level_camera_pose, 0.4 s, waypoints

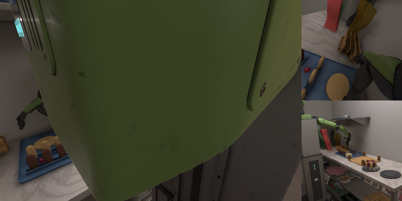R -550 381 637, 0 100 0, -93 0 -36, 96, tips 15 -22 118, 21 115 119, 4 116 120, -13 116 116. Base. Camera 1323, -1 39 92, 100 3 0
R362595409500600500407500464096t500500500i500500500m500500500r500500500 B500500500

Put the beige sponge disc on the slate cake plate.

R362621410t500501500i500499500m500500499
